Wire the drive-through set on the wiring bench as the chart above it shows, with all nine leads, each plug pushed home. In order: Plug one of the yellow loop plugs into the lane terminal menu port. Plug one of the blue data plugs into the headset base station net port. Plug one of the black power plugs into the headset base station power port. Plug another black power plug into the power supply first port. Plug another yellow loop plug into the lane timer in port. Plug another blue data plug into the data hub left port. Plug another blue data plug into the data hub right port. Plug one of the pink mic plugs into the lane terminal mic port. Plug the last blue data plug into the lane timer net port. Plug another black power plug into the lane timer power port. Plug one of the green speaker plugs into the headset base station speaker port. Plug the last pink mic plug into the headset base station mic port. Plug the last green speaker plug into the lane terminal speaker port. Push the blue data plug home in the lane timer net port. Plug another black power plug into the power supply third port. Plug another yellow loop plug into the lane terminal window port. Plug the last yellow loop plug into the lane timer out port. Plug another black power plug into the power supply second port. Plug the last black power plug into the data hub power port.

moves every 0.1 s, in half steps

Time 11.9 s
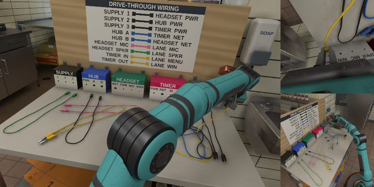C528 R613615443508587550401500515012

hold
hold
hold
hold
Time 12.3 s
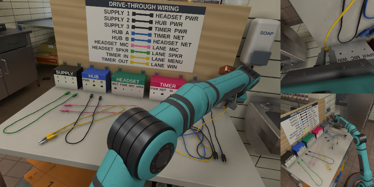C528 R613615443508587550401500515012

hold
hold
hold
hold
hold
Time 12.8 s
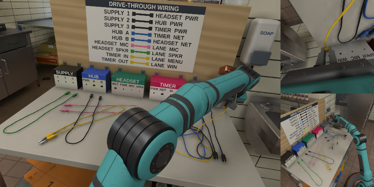C528 R613615443508587550401500515012

R500496500509500499500
R502496505518502496500
R503494510518502496500
R502496511511500498500
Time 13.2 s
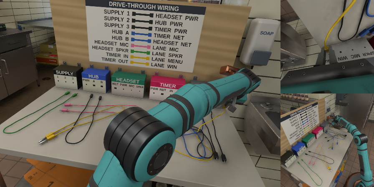C528 R613615444509582557401500516012

R501498513
R501498513
R500496511
R500494511
